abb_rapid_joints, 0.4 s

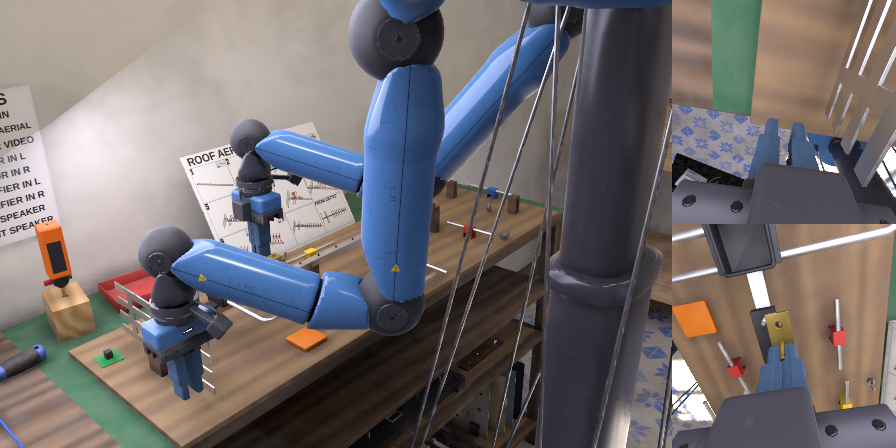R joints -40 32 78 0 -110 -49, 489 132 148, 0 0 -100, 100 -2 0, 4. L joints 42 -4 116 0 -112 -43, 315 430 81, 0 0 -100, -1 -100 0, 14. Torso joints 740. Base. Camera -416 831 666, 65 -65 -38, -72 -69 -4
T_ROB_R: MoveAbsJ [-40.4,32.5,77.5,0.0,-109.9,-48.8], vmax, fine, tool0;
T_ROB_R: g_MoveTo 3.7;
T_ROB_L: MoveAbsJ [42.4,-4.2,116.3,-0.1,-112.3,-43.1], vmax, fine, tool0;
T_ROB_L: g_MoveTo 13.6;
Set_torso [739.7];
Set_base [0.0,0.0,0.0];

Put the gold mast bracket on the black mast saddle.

T_ROB_R: MoveAbsJ [-41.0,31.1,79.7,0.0,-110.7,-48.6], vmax, fine, tool0;
T_ROB_R: g_MoveTo 0.0;
Set_base [-0.1,0.0,0.0];
